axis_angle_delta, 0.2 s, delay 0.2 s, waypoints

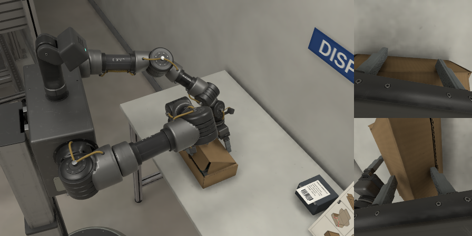R 552 19 1016, 46 7 -89, -88 -13 -46, 69. L 694 68 940, 23 -21 -95, 9 -97 24, 100. Base. Camera 88 -950 2260, 25 66 -71, 95 -32 4

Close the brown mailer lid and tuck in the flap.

right position: 0.4 0.1 -2.0; rotation: 0.18 -0.89 -0.43 1.6; gripper: 6.4
left position: 0.1 0.0 -0.1; rotation: 0.47 0.58 -0.67 0.5
base: 0.0 0.0 0.0
